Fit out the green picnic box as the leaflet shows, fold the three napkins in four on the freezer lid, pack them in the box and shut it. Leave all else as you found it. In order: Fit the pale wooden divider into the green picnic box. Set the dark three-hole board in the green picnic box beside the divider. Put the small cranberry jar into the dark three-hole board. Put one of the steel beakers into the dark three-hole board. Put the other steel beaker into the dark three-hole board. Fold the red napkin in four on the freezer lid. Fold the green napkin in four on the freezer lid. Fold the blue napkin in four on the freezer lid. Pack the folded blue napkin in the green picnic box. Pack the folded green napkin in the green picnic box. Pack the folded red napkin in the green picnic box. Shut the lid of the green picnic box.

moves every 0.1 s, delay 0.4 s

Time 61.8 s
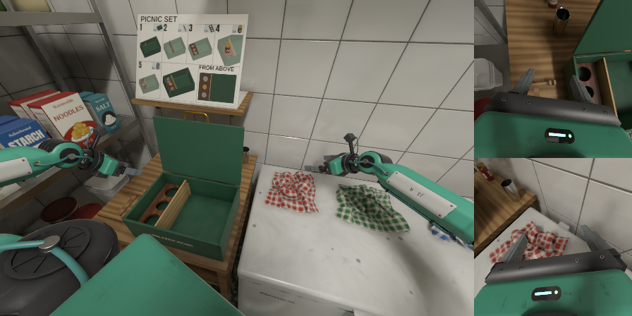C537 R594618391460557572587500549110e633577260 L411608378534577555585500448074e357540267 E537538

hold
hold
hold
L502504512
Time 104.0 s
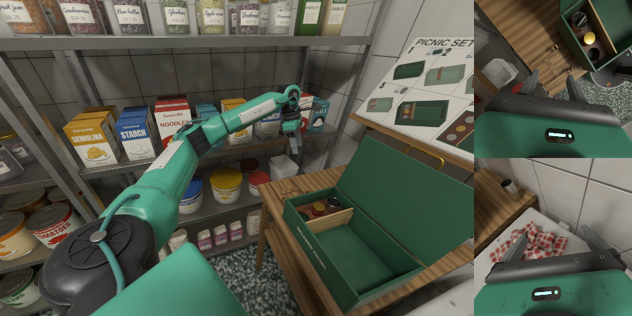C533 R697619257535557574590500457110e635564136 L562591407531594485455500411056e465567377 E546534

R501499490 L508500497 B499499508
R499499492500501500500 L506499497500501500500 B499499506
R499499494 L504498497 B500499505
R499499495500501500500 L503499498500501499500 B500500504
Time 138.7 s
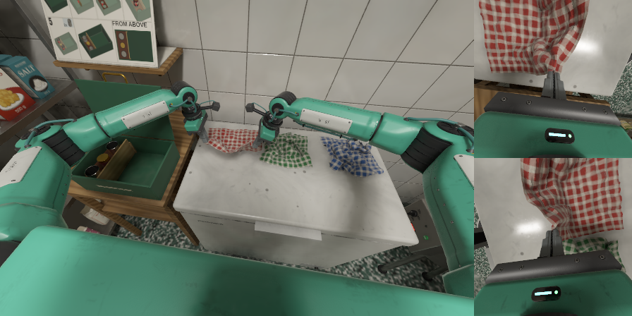C551 R520633376466594505513500599002e612569317 L467633383520598497487500401001e386581324 E509552

R503498491500500498500 L494497492500500501500
R505496484499500497500 L488495486500500502500
R505494480499500497500 L486494483501500503500
R505495480499500496500 L487495483501500503500
R506496481499500496500 L487496484500501503500
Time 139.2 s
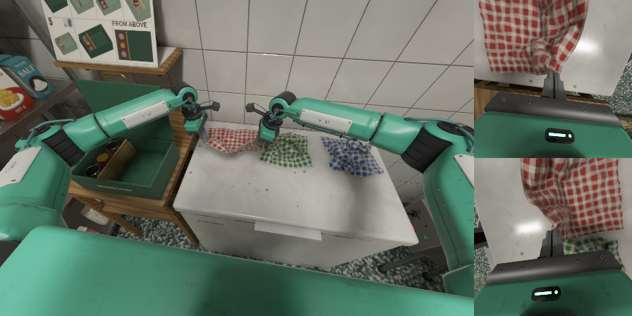C551 R520633376466594505513500599002e612569317 L467633383520598497487500401001e386581324 E509552

R506496481500500497500 L487495484500501503500
R502496478500500498500 L491495479500500502500
R499495473e506494497 L494495474
R498495471 L495495472
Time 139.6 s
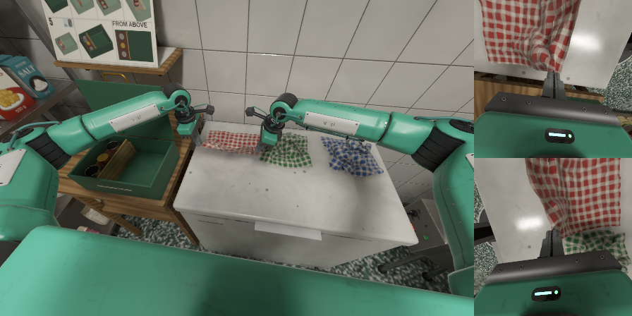C551 R522631368472596504513500599002e615566316 L461631376516599498487500401001e380580321 E509552

R498495472 L496495472
R498496472 L496496473
R498496472 L495496473e488495489
R498496472 L495496472e488493489
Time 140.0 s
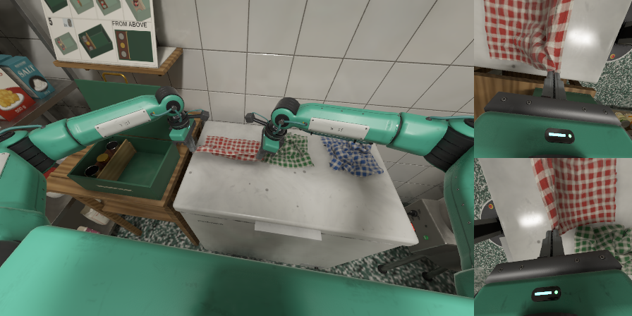C551 R523629358474596504513500599002e619564314 L457629366514599498486500401001e374578316 E509552

R498495472 L495495472
R498495472 L495496472
R499496472 L495496472
R499496472 L495495473
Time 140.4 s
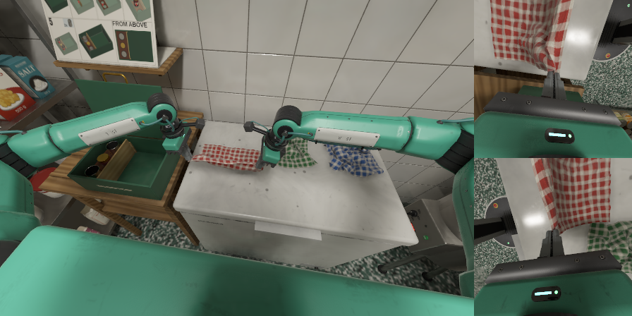C551 R521628346474596504513500599002e622563312 L455628354514599498486500401001e368577310 E509552

R499496472 L495495473
R499496472 L495496472
R499496474e500497500 L495496474
R500497484e498496501 L496497484
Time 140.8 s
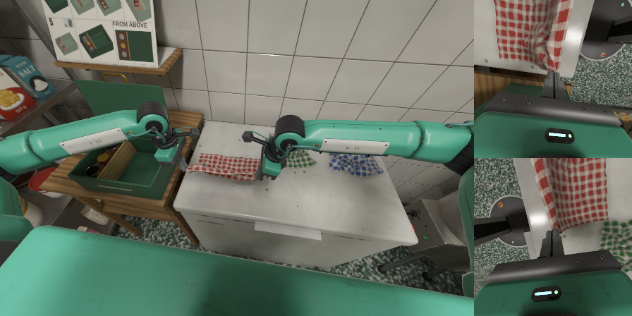C551 R520626334474596504513500599002e624562311 L454626342514599498486500401001e363574305 E509552

R501499494 L498499495
R502500499
hold
hold
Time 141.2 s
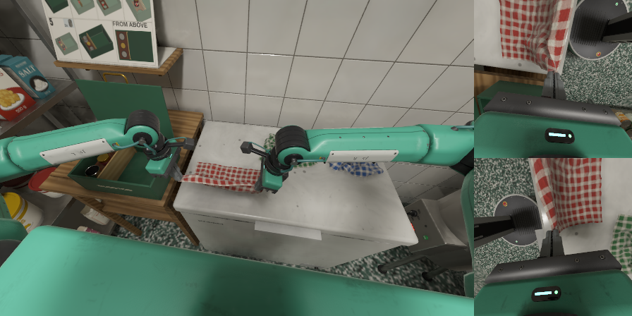C550 R519624323474596504513500599002e625562310 L452624332514599498486500401001e359572299 E509552

hold
hold
R503503506497500500500 L500502507498500503500
R504506513495500500500 L502505515497500505500
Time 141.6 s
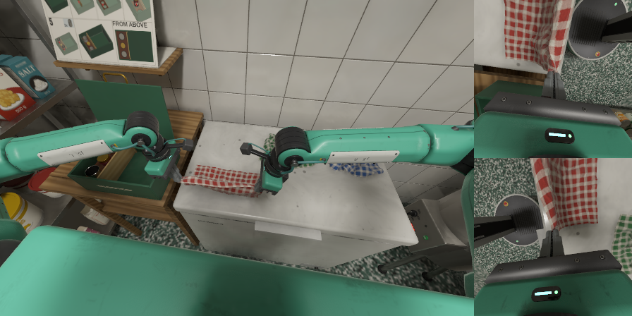C551 R519625322474596504513500599002e625561310 L452625331514599498486500401001e358572298 E509552

R505507517495500500500 L503507519496500506500
R505507517495500500500 L502507518496500507500
R505506516495500500500 L502506517496501507500
R505506515495500500500 L502506516496501506500
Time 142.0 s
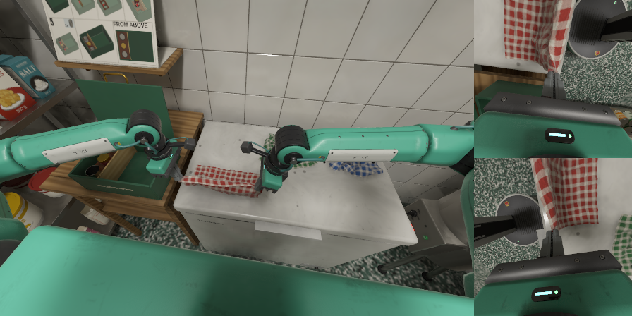C550 R519625324473596501513503599002e625562311 L452625333512599496486498401001e360573300 E509552

R505509514495500500500 L501509516496500504500
R504512513496500500500 L501512515496500502500
R504514512496500500500 L501513514496500502500
R504514512496500500500 L501513513496500502500
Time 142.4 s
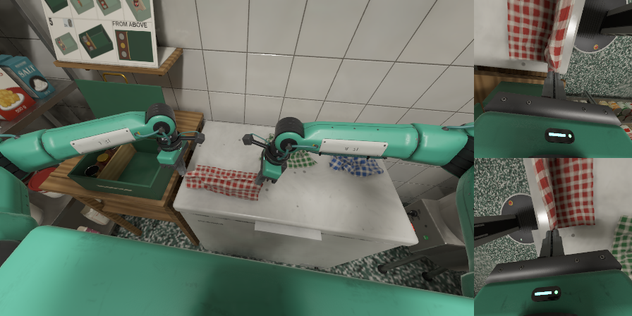C551 R520628331473596493513511599002e624564310 L453629341504599489486490401001e366576308 E509552

R505513512496500500500 L501513513496500502500
R505513512496500500500 L501513514496500501500
R504513513496500500500 L501513514496500501500
R504514513496500500500 L502514514496500502500
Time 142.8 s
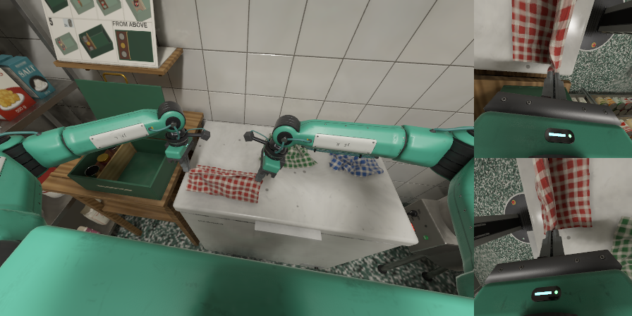C551 R521634337472595487513517598002e622568311 L454634347502598482487483402001e372579313 E509552

R505516513496500500500 L501516514497500502500
R505518512496500501500 L501517514497500502500
R504518512496500500500 L501518513496500501500
R505518513496500500500 L502518513496500501500
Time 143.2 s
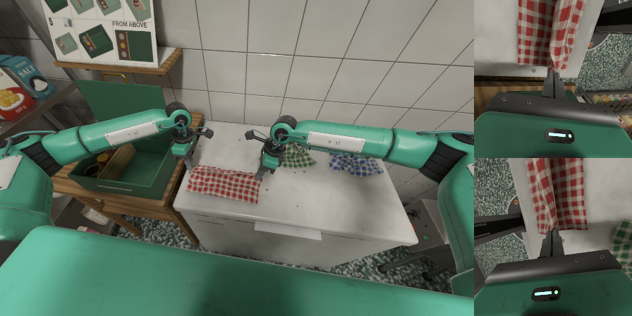C551 R522640343471594481513523596002e620572312 L455640353501597476487476404001e376582316 E509552

R505518513496500500500 L501518514496500502500
R504517511496500500500 L501517513496501502500
R504510507 L500510508
hold
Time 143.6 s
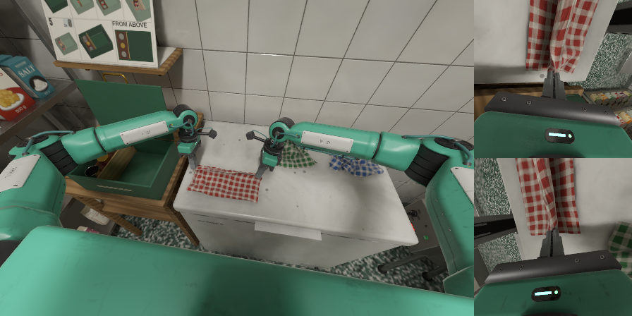C551 R523647348470592476512529595002e616577313 L456647358501596471487471405001e382585320 E509552

R502500499
hold
L499500500
hold
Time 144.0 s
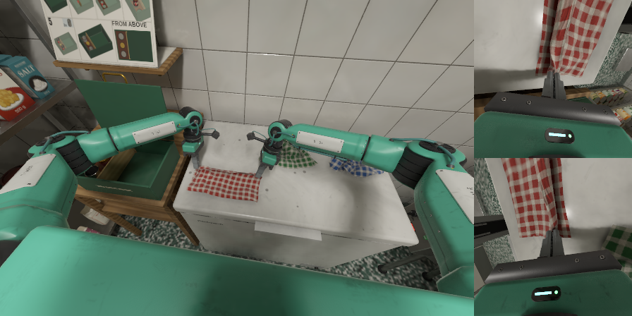C551 R523654352470591471512534593002e612581313 L456654363499594465487466407001e387588322 E509552

R502502499 L499503498
R502504499 L498505496
R502503499
R502501499
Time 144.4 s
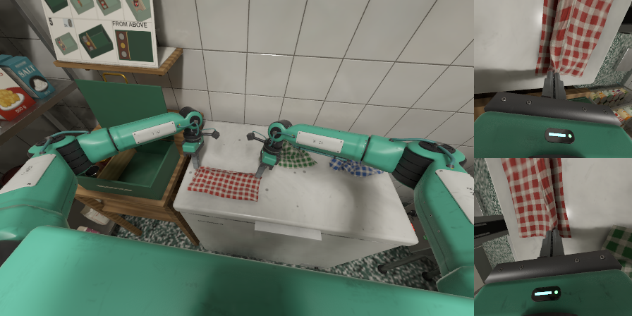C551 R524654353470591471512534593002e612581314 L457654363500594466487466407001e387588323 E509552

hold
hold
hold
R503500499499500500536 L499500499500500501536
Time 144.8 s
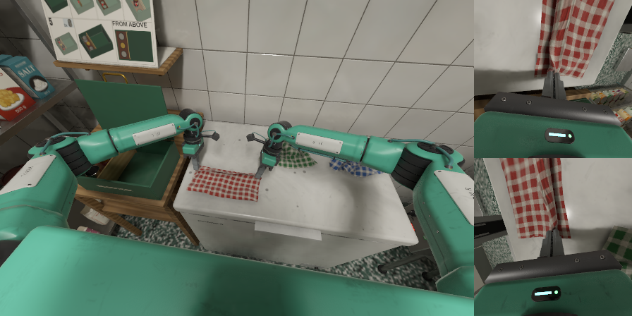C551 R523655352470591471512534593002e612582314 L456655363499594466487466407001e387589322 E509552

hold
R501499500
hold
R500498500 L501497500
R502491502 L501491502
R504484504 L502484504
